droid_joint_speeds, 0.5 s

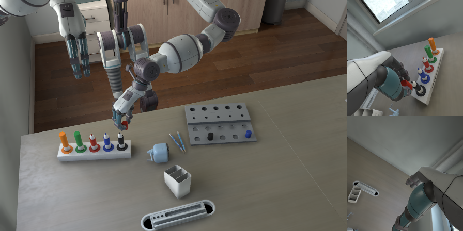R joints 100 55 -58 100 -115 96 -134, 731 -338 1368, 0 0 -100, 99 -17 0, 119, tips 21 -14 152, 30 130 154, 6 130 155. L joints 80 20 -89 98 54 -48 24, 615 -211 929, 2 -6 -100, -48 87 -7, 15, tips 22 -40 153, 34 -74 154, 9 -76 155. Torso joints 543. Camera 1579 -429 1932, -64 30 -70, 41 91 1

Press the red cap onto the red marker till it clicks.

[0.00, 0.00, 0.00, 0.00, 0.00, 0.00, 0.00, 0.00, 0.000, 0.000, 0.000, 0.000, 0.000, 0.000, 0.000, 0.000, 0.000, -0.02, -0.42, 0.00, -0.21, -0.16, -0.14, 0.22, 1.00, 0.000, -0.004, -0.002, 0.000, 0.000, 0.000, -0.001, 0.004, -0.002, 0.000]
